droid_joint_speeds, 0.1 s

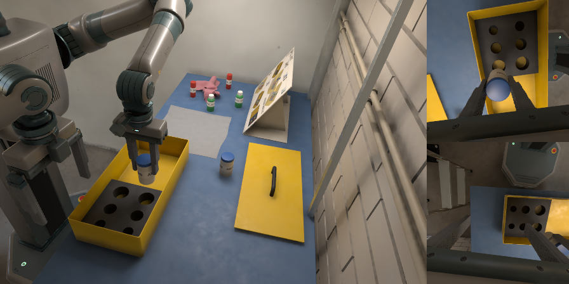R joints 112 57 -90 128 -69 97 -108, 445 -275 254, 0 0 -100, 0 100 0, 128. L joints 117 6 -111 101 114 -69 1, 519 -62 171, 0 1 -100, -100 -9 0, 48. Torso joints 646. Base. Camera 861 -576 765, -21 75 -63, 94 32 6

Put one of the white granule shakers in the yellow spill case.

[-0.01, 0.01, -0.01, 0.01, -0.02, -0.01, 0.00, 0.00, -0.21, -0.09, -0.17, 0.02, -0.25, 0.21, 0.13, 0.67, 0.009, 0.000, 0.000, 0.00]
